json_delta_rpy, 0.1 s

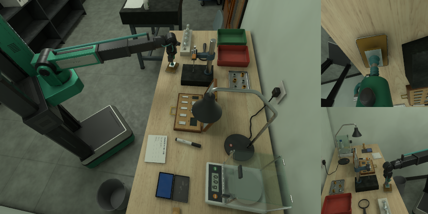R 726 -371 37, 0 0 -100, 60 -80 0, 0. Camera 201 -1124 867, 25 51 -82, 81 -57 -10

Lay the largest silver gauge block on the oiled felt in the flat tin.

{"arm": {"position": {"x": 0.4, "y": 0.0, "z": -3.1}}}
